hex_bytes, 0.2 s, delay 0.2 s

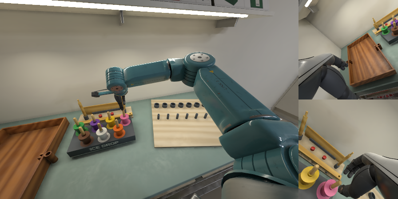R -148 324 440, 1 100 4, -17 -4 98, 31, tips 15 24 125, 24 70 126, 7 70 126. L -485 189 -103, 0 100 0, 62 0 -79, 96, tips 15 12 123, 21 -106 124, 4 -106 125. Base. Head -38 33. Camera 504, 0 54 84, 100 0 0

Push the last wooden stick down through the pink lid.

7FD81265E800800800AD6800800800800800800800800800800800800800800800000800800800800800800800800800800800800800800
